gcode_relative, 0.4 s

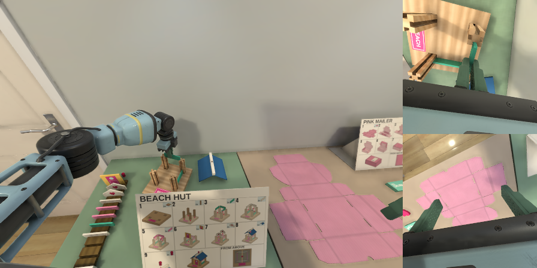R 324 -468 333, 1 -1 -100, 1 100 -1, 110. L 627 212 143, -1 0 -100, 98 -21 -1, 5. Base. Head 5 38. Camera 157 8 662, 79 7 -62, 9 -100 0

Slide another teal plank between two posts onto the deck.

T2 G91 G1 X0.1 Y0.0 Z-10.0 A0.0 B0.0 C0.0 S0.0
